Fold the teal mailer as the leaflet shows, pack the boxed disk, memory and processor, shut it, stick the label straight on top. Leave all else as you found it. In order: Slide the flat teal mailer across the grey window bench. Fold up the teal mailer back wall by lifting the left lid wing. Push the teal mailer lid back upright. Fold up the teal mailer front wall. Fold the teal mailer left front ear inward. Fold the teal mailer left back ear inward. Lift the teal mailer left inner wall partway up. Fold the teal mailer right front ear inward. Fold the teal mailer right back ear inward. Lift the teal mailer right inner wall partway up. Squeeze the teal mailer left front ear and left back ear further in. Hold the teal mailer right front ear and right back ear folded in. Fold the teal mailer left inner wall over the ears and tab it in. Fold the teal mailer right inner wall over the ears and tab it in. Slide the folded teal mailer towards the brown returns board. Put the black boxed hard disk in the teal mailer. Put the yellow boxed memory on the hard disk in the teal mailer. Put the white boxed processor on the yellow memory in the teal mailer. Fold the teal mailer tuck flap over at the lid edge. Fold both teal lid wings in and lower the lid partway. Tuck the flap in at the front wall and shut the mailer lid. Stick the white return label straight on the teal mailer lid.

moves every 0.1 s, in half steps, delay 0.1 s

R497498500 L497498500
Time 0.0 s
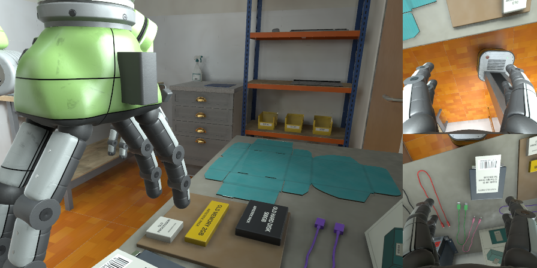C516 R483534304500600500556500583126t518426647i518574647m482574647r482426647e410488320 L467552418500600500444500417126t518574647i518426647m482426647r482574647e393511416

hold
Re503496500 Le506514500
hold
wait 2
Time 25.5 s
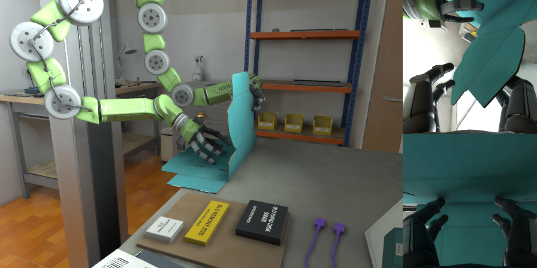C516 R519578477580552468537500593089t518447647i518553647m482553646r482447647e401535463 L543539506475512404588545483061t519540646i518463647m482463647r482537647e483544564

R500526494 L504500498t500496501 B499501500
R504526493 L507500495 B497501500
R509526492 L514500493t500497500 B494501500
R513526491i500507500 L517500493t500497499 B491501500
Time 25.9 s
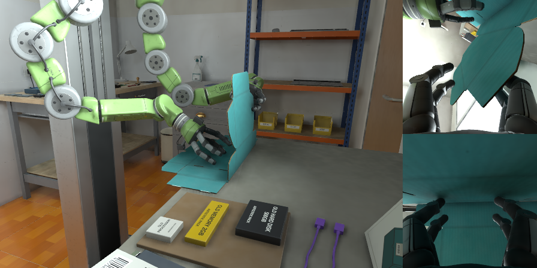C516 R519578477579552468537500593089t518447647i518552646m482553646r482447647e401535464 L543538506475512404587545483059t519538647i518462647m482463647r482537647e483543564

R518526489i500508500 L519500490 B489501500
R520524486 L522500490t500498499 B488501499
R523526486t502504500 L526500488 B486501499
R524526484 L529500488 B485502499
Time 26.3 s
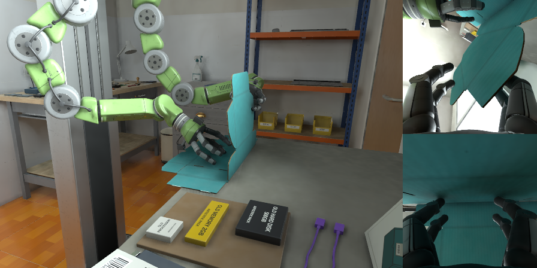C516 R519578477579552468537500593089t519447647i518553646m482553646r482447647e399535467 L543538505474512404587546482059t519537646i518462647m482463647r482537647e483542565

R527526484i500508500 L529500488 B484502500
R527526484499500504500 L529500488 B484502499
R527524484 L532502488 B484501499
R527526484i500510499 L530502486t500499500 B484501499
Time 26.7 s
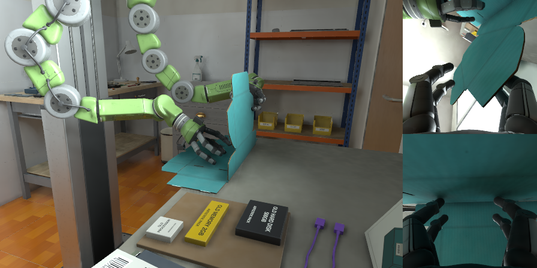C516 R519578477580552469537500593089t519447646i518552647m482553646r482447647e397536473 L543538506474512404587546482059t518537646i518462647m482463647r482537647e483540567

R524526484 L529502488 B485501500
R523526486 L526502488 B486501500
R519526487 L523502491 B488501500
R516526490 L521502491 B489501499
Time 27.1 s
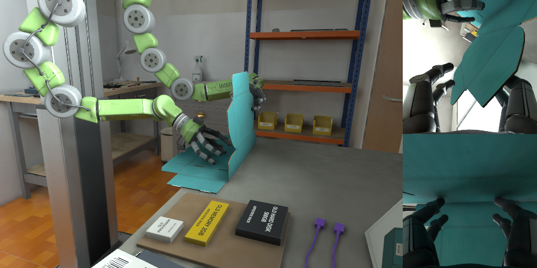C516 R519578477580552469537500593090t519447646i518552646m482553646r482447647e395537478 L543538506474512404587546482059t518538647i518462647m482463647r482537647e483536569

R512526492 L517500493 B491501499
R508524494t501504501i500510500 L512502495502498501500 B494501500
R502524494 B497501500
hold
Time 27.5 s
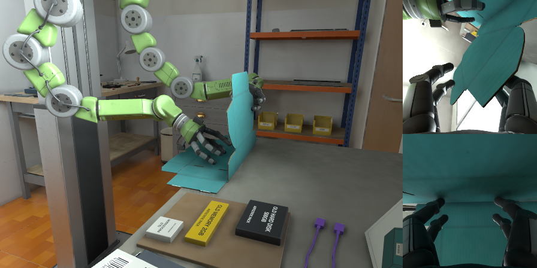C516 R519578477580552468537500593089t519447647i518552647m482553646r482447647e395537480 L543538506475512404587546483059t518538647i518462647m482463647r482537647e483535570

hold
hold
R500512500500500503500i500510499 L471508509498502487500t500501500i500498500m500498500r500502500
R500522500502500504500t501503500 L442516518497502473500t500502500i500497500m500497500r500503500
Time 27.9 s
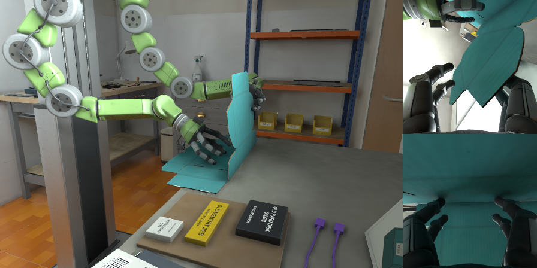C516 R519578477580552469537500593090t519447647i518554647m482553646r482447647e394537480 L541539506475512404588543482060t518538647i518462647m482462647r482538647e481536570

R498524499 L425524525496502468500t500504500i500496500m500496500r500504500
Ri500505499 L424526527495504466500
L427534527496504468500t500505500i500496500m500496500r500504500
R496524499500500506500i500503499 L431540525496502468500
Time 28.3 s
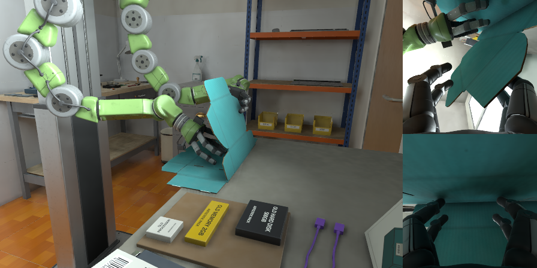C516 R519578477579552469537499593094t518447646i518557646m482553646r482447647e395537481 L526544512477516404596520480069t518544647i518458647m482458647r482542647e465544573

Ri500502500 L436546522496502468500t500504500i500496500m500496500r500504500
L443548520496502470500
Ri500501500 L464532514497502482500
Ri500500501 L486514504
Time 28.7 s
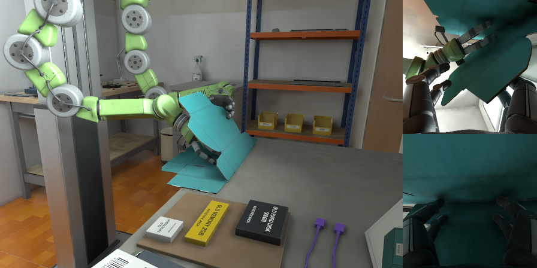C516 R519578477579552469537499593094t518447646i518557646m482553646r482447647e395537481 L516552515480518404598501480077t518548647i518455647m482455647r482545647e453548573

hold
Rt502504501i500499501 Lt501498500
Ri500498500 Lt501497500
hold
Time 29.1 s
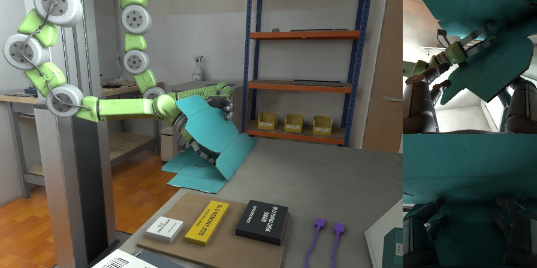C516 R519578477579552469537499593094t518446647i518556647m482553646r482447647e395537481 L515553516479518404598500479077t518548647i518455647m482455647r482545647e451548573

Ri500497500 Lt500497500
Lt500497500
R495524496t503505500i500496500 Lt500497500
hold
Ri500495501 Lt500497500
Rt502506500
Ri500494501
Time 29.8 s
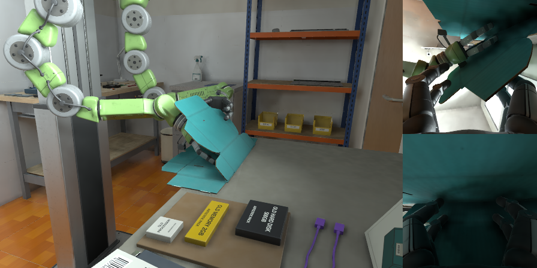C516 R520578477579552468537500593094t519446646i518556646m482553646r482447647e395537481 L515553516479518404598501479075t519546647i518455647m482455647r482545647e451548573

hold
Ri500493501
Rt502507501i500492502
hold
Rt502508501i500491502 L505496497500500503500t500499500i500502500m500502500r500498500
Ri500491501 L530476489501500517500t500495500i500506500m500506500r500494500
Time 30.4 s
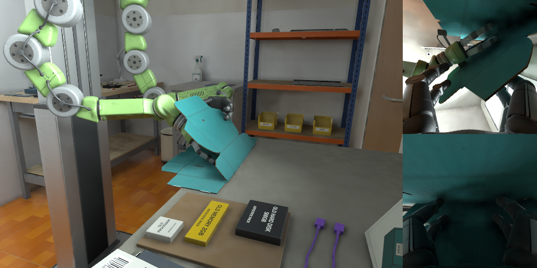C516 R520578477579552469537500593094t519446647i518556647m482553646r482447647e395537481 L515553516479518404598501479075t519545647i518455647m482455647r482545647e451548573

Ri500490501 L558456479499500531500t500490500i500514499m500514499r500487499
R495524496 L577450472499498538500t500483498i500524496m500524496r500476496
L581454470499496541500t500484498i500522496m500522496r500478496
Rt502509500i500489500 L583464471499494541500t500503500i500493501m500493501r500506501
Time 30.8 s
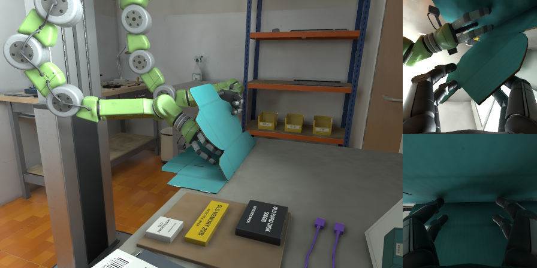C516 R520578477579552469537500593094t519446647i518555647m482553646r482447647e395537481 L528544511476511404595525479040t519532646i518476644m482475644r482524644e467543572

L586472471497492540500t500504501i500489503m500489503r500511503
Ri500488500 L585484473497490540500t500507501i500487502m500486502r500513502
Rt502510501i500488501 L583492474494488540500t500501500i500497500m500497500r500503500
Ri500488501 L579502479493486539500t500500501i500499500r500501500
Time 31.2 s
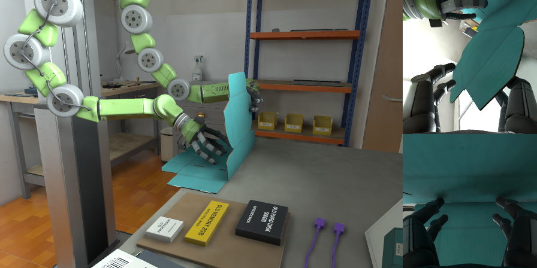C516 R520578477579552469537500593093t519446646i518555646m482553646r482447647e395537481 L546539505479502402585550483057t519538647i518465646m482463647r482535647e482536570

Ri500488501 L574510482490482536500t500498500i500502500m500503500r500498500
R497524495505502515500 L568516485488480535500t500497500i500504500m500504500r500496500
R500524494511502528500i500487501 L565520492490478533500t500493499i500510499m500509499r500490499
R501524493514500533500t502510500 L564518521497478531500t500499500i500499500m500499500r500501500
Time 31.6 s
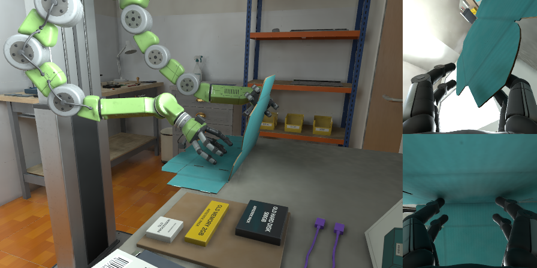C516 R520578477576557469537500593092t519447647i518554646m482553646r482447647e396536481 L558541502489491401573567486052t519535647i518467646m482466646r482533647e489532569

R501524493514500533500 L563514549506480529500t500503500i500494500m500495500r500506500
R500526494514500533500 L547502562519484524500t500507500i500489500m500491500r500511500
R500526494514500533500 L527494558530490521500t500501500i500497500m500498500r500503500
R500528494512502532500 L514494551537492519500t500505500i500495500m500495500r500505500
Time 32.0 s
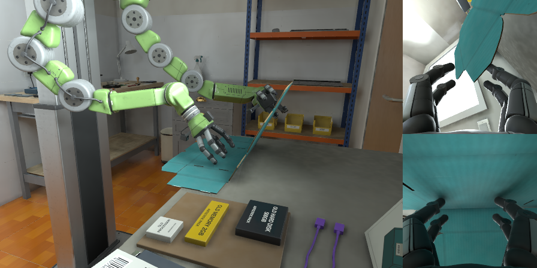C516 R521578477561576476537500593089t519447646i518552646m482553646r482447647e407532482 L570543513503501400559581503059t519538647i518462646m482463646r482537646e492529574

R498528493512502532500 L508496546539494516500t500503500
R498528493512500535500t501509501i500489502 L502506541539496513500t500509500i500492500m500491500r500509500
R498530493512500535500 L497516540539496510500t500502500i500498500m500498500r500502500
R498530496512500532500t501508501i500489502 L493526539540498506500t500506500i500494500m500494500r500506500
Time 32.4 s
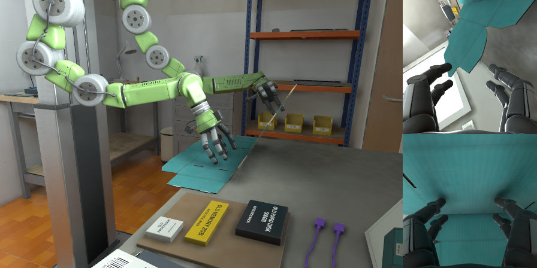C516 R523579476543588483538500593088t519449647i518552646m482553646r482447647e419527482 L571544523506528404550582527071t519544647i518457646m482457646r482543646e491529577

R497530495512500532500t501507500 L490532536541498504500t500502500i500497500m500497500r500503500
R497530495511500533500i500490501 L488536535541498504500t500508500i500492500m500492500r500508500
R497532495511500533500 L487536534541498504500t500502500i500497500m500498500r500502500
R497532495511500533500t501506500 L487534536541498504500t500506500i500493500m500494500r500506500
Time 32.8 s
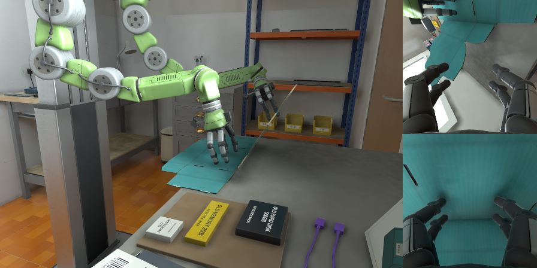C516 R524580476524597491538499593086t519449646i518552646m482553646r482447647e432521481 L569552531506555416547572551082t519549647i518452646m482451646r482549647e489529577

R497530495512500532500t501505501i500491502 L488536535541498504500t500502500i500498500m500498500r500502500
R495530496511500530500t500504501i500491502 L487538534541498504500t500507500i500493500m500492500r500508500
R495530496509500529500i500492502 L488536532543500503500t500501500i500499500m500498500r500502500
R493528496506500521500t500504501 L485536532543500503500t500505500i500494500m500494500r500506500
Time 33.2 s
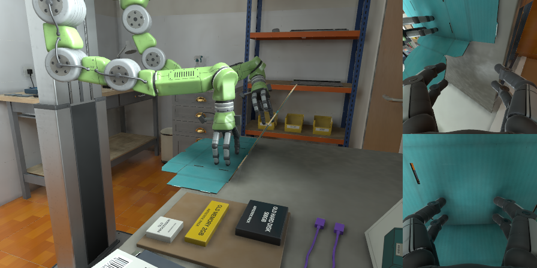C516 R525581476506600498538499593086t519449647i518551647m482553646r482447647e442516480 L567560538506574433544558568091t519554647i518447647m482447647r482553647e488529576

Rt500503501 L482536530541498504500t500501500i500499500m500499500r500501500
Ri500493501 L467536519541496501500t500506500i500493500m500494500r500506500
Rt500501500i500494501 L451532505541496498500t500510500i500489500m500490500r500510500
Rt499500500 L424528481538494496500t500512500i500485500m500485500r500515500
